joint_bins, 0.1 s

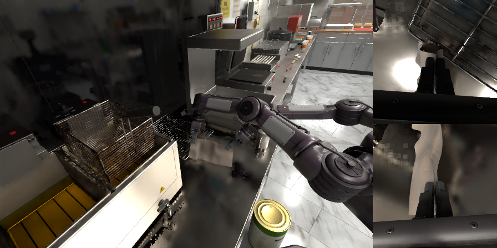R joints 86 -17 -100 45 -38 19 -80, 537 318 63, 3 71 -71, 88 -35 -31, 3. L joints 103 13 143 34 46 74 87, 610 490 86, -26 29 -92, 87 -35 -35, 3. Torso joints 697. Camera -156 626 720, 83 -11 -55, -18 -98 -7

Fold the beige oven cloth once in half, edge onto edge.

128 127 126 126 129 128 126 12 128 129 129 128 128 125 128 0 128
